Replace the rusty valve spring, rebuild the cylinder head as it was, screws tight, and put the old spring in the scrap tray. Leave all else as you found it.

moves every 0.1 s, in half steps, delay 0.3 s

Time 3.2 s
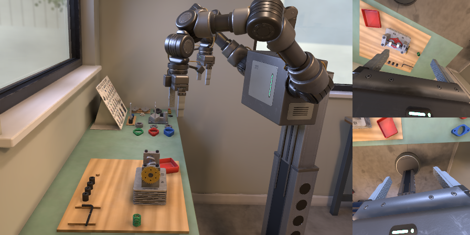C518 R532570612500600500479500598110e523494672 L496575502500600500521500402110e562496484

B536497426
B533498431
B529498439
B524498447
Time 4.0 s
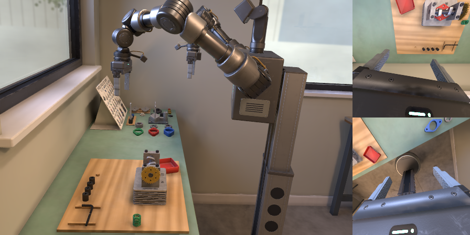C518 R520570647500600500519500598110e536494706 L444575560500600500481500402110e496496519

L505498492
hold
hold
hold
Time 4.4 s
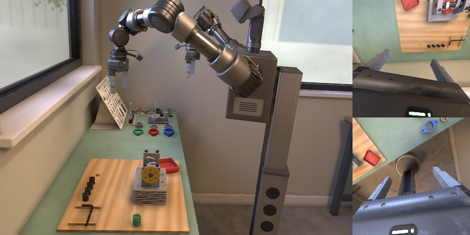C518 R520570650500600500522500598110e538494710 L440575566500600500478500403110e488496525

hold
hold
hold
L504500496500506500494 B500500500
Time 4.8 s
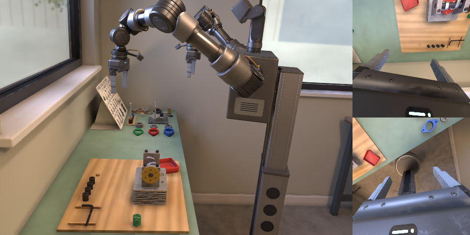C518 R520570650500600500522500598110e538494710 L441575566500600500478500403110e489496525

L511512491500538500500
L517524485500576500488
L522532477500600500500
L524532475500608500494e502506462
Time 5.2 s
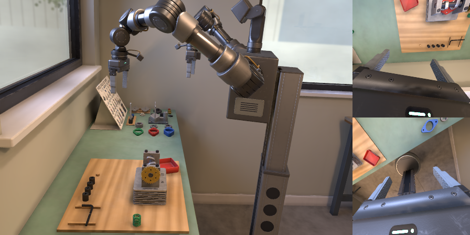C518 R520569650500600500522500598110e538494710 L441575566500600500475500403104e489496525

L526532474500610500500e497516456
L526532476500610500493e497518460
L526534476500610500500e495522458
L524534475500610500494
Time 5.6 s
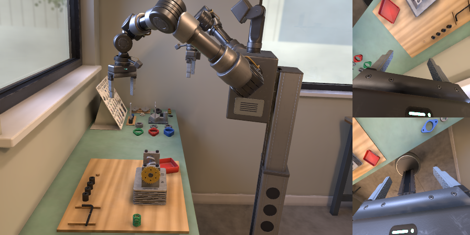C518 R520570650500600500522500598110e538494710 L445581562500600500421500439092e489496519

L524534475500612500500e496520462
L524534475500612500494e498518466
L526534476500610500500e496522466
L526534476500610500493e496526466
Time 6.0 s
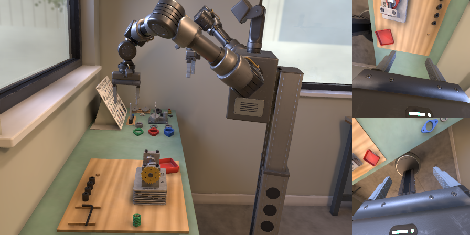C518 R520569650500600500522500598110e539494710 L450588557500600500400500508079e489500511

L526532476500610500500
L525534478500612500494
L525532478500610500500e498524470
L526534476500610500494e498526470
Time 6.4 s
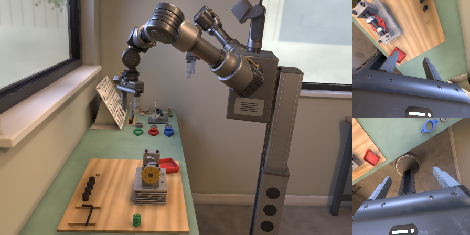C518 R520569650500600500522500598110e538494710 L455595552500600500432500573066e488504504

L524534475500610500500
L524534475500612500493e500528470
L526532476500610500500e500532468
L526532476500610500494e502526470
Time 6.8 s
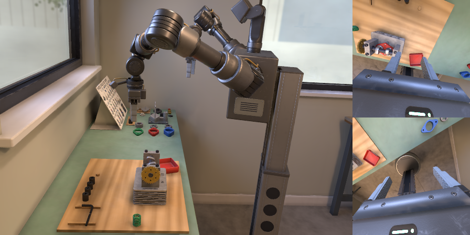C518 R520569650500600500522500598110e538494710 L460601547500600500499500600054e488509498

L524532475500610500500e503516478
L526534476500612500493e504520476
L526534476500612500500e504524474
L526534476500612500494e504528472
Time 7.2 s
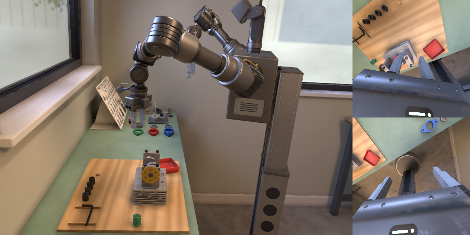C518 R520569650500600500522500598110e539494710 L464607543500600500567500574041e488514492

L524534475500610500500e502538468
L524536475500610500495
L522534477500610500500
L521534479500610500500
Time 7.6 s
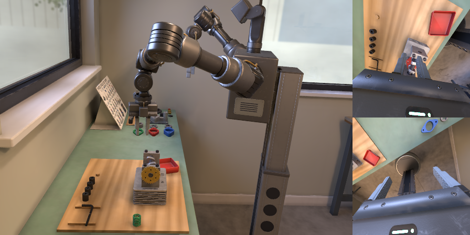C518 R520569650500600500522500598110e539494710 L469614538500600500600500509028e489518487

L515532487500598500500
L510530493500578500500
L504524498500546500500
L500518500
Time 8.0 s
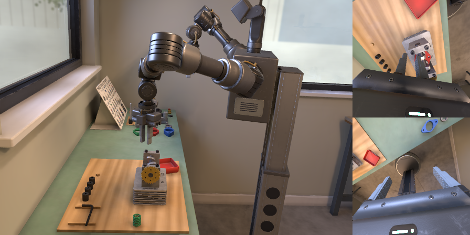C518 R520569650500600500522500598110e538494710 L473621534500600500580500440023e490524482

L500510500
hold
hold
L500498500
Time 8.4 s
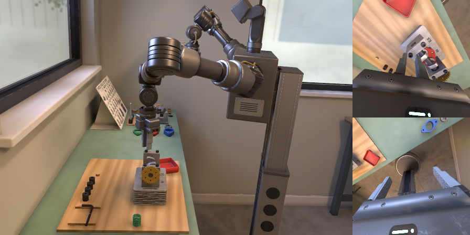C518 R520569650500600500522500598110e538494710 L474625533500600500561500421023e489528481

hold
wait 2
L498506502500536500500
L498510502500566500500
L498514502500558500500
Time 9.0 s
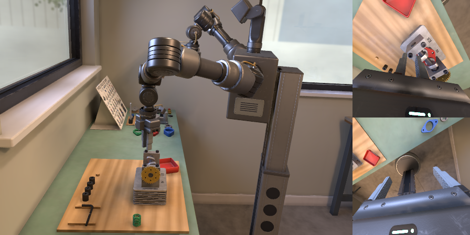C518 R520569650500600500522500598110e538494710 L474626533500600500561500421023e489528481

L498512500500528500500
L500510500
L500504500500500500478
hold
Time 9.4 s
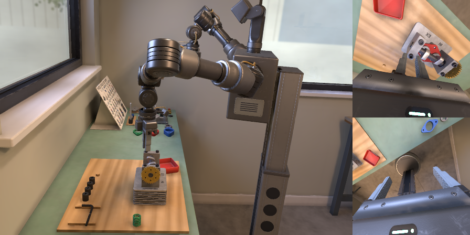C518 R520569650500600500522500598110e538494710 L474627534500600500535500406023e488529482

hold
hold
hold
hold
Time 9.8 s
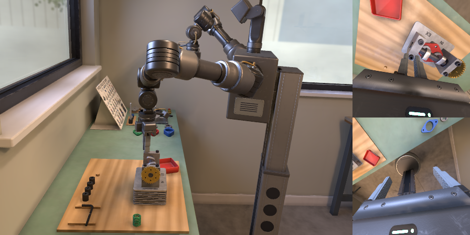C518 R520569650500600500522500598110e538494710 L474628534500600500533500405013e488530482

L502500500500450500500
L502500500500400500500
L500500500500368500500e500504498
L500500500500366500500
L500500500500366500500
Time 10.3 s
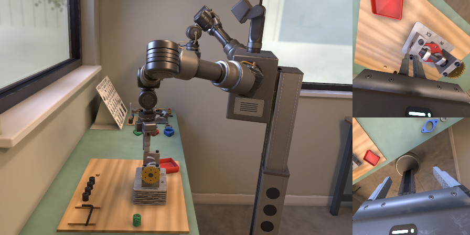C518 R520569650500600500522500598110e538494710 L474628534500600500540500409012e488530482

L500500500500366500500e500504498
L500500500500366500500
L500500500500366500500
L500500500500366500500e500504498
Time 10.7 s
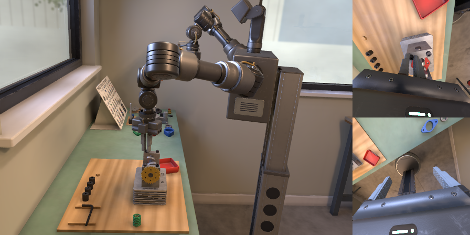C518 R520569650500600500522500598110e538494710 L474628533500600500596500473012e488532481

L500500500500366500500
L500500500500368500500
L500500500500368500500e500504498
L500500500500366500500
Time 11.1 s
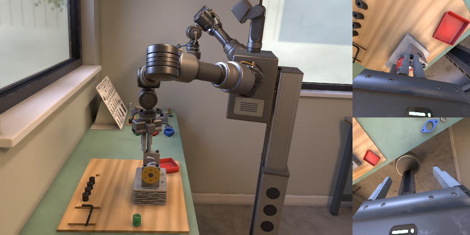C518 R520569650500600500522500598110e538494710 L474628534500600500581500559011e488532481

L500500498500366500500
L500500498500366500500e502502496
L500500498500366500500
L500500498500366500500
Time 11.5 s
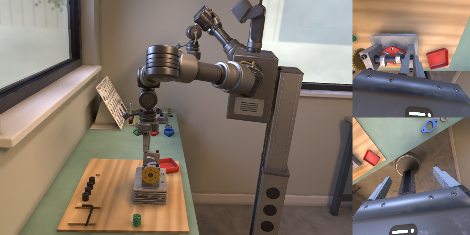C518 R520569650500600500522500598110e538494710 L474628534500600500506500600011e488533480

L500500498500364500500e500504498
L500500498500366500500
L500500498500366500500
L500500498500366500500e500502498
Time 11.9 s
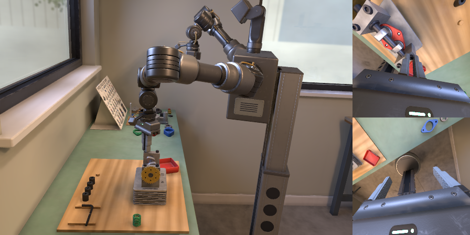C518 R520569650500600500522500598110e539494710 L474628534500600500426500567011e488534480

L500500498500364500500
L500500498500366498500
L500500498500366498500e500502498
L500500498500366500500
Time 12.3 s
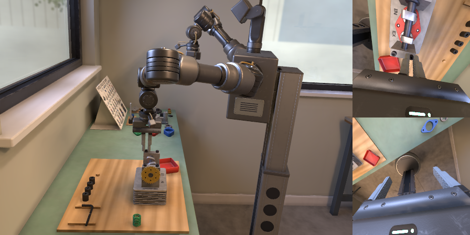C518 R520569650500600500522500598110e539494710 L474628534499600500401499484011e488535479

L500500498500376500500
L500500498500416500500
L500500498500462500500
hold
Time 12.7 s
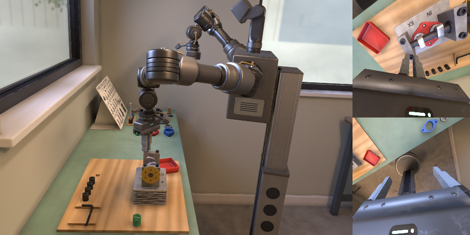C518 R520569650500600500522500598110e538494710 L474628534500600500451500413011e488536479

hold
L500500500500550500510
L500500500500600500500e500490502
L500500500500632500500
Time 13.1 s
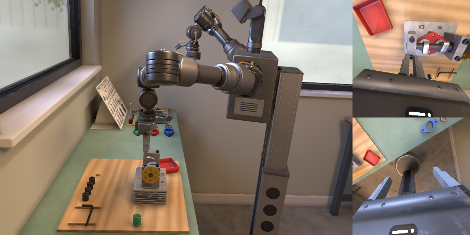C518 R520569650500600500522500598110e538494710 L474628534500600500486500401011e488537479

L500500500500634500500
L500500500498634500500
L500500500500634500500e500492504
L500500500500636500500
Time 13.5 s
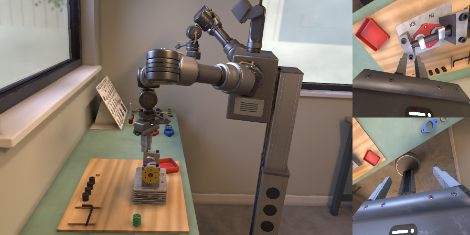C518 R520569650500600500522500598110e538494710 L474628533500600500439500421021e488535479

L500500500500636500500
L502500500500636502500
L502500500500634502500e500492502
L500500500500634500500
